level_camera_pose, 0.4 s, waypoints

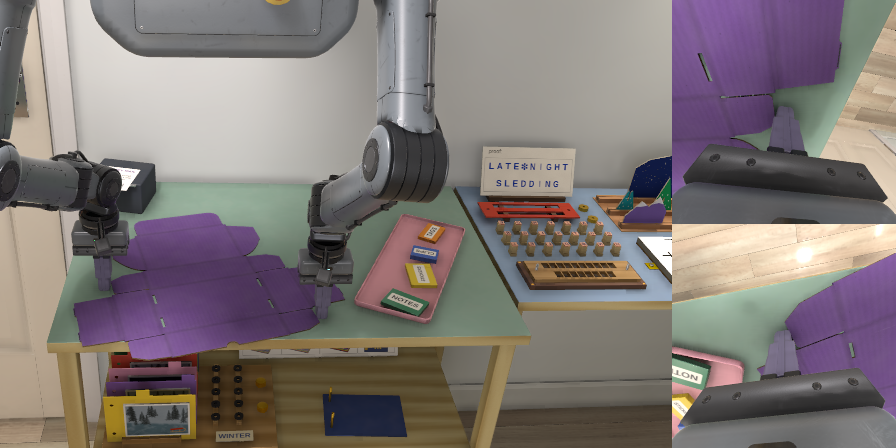R 44 857 1158, 1 100 0, -99 1 -14, 0. L -368 857 1200, 0 100 0, -99 0 -13, 0. Base. Camera 870, 4 50 86, 100 -8 0
R511714539501600500401501486000 L408714550500600500401500487000 B500500500

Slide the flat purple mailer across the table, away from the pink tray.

R508714540500600500401500486000 L408715560500600500401500486000
